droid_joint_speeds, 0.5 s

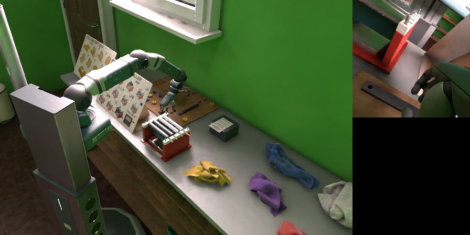R joints 13 73 56 88 -163, 551 -141 892, -8 -16 -98, -90 45 0, 16, tips 17 25 107, 17 69 108, 6 44 74. Torso joints 747. Base. Camera -620 -854 1890, 70 39 -59, 50 -86 2

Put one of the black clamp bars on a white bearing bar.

[0.00, 0.07, -0.04, -0.02, -0.01, 0.83, 0.000, 0.000, 0.000, 0.000, 0.000, 0.000, 0.000, 0.000, 0.000, 0.000, 0.000, 0.000, 0.000]
